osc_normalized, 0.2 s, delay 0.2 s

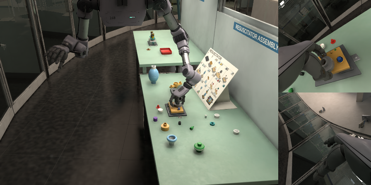R 450 -343 473, 69 -31 -66, 71 12 69, 96, tips 15 -12 123, 26 105 124, 5 106 125, -16 106 122, -40 102 103. L 159 351 54, -1 1 -100, -19 98 1, 60, tips 15 -9 124, 24 -84 126, 5 -84 125, -11 -40 65, -27 -37 59. Base. Camera 1662 25 916, -89 4 -45, 5 100 -2

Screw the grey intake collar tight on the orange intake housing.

[0.000, 0.000, 0.000, 0.000, 0.000, 0.000, -1.00, 0.000, 0.000, 0.000, 0.000, 0.000, 0.000, 0.000, 0.000, 0.000, 0.000, 0.000, 0.000, 0.000, 0.000, 0.000, 0.002, 0.000, 0.006, 0.003, -0.002, 0.323, -0.25, 0.000, 0.000, 0.000, 0.000, 0.000, 0.000, 0.000, 0.000, 0.000, 0.000, 0.000, 0.000, 0.000, 0.000, 0.000, 0.000, 0.000, 0.000]
